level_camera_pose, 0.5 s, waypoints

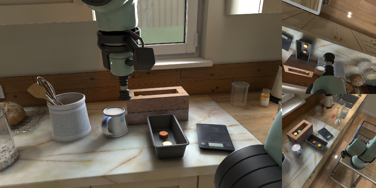R -37 139 360, 0 99 17, -78 10 -61, 40. Camera 1397, -1 35 94, 100 4 0
R491535340500599517422510439040

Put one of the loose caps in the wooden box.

R496542352500599514401498514040
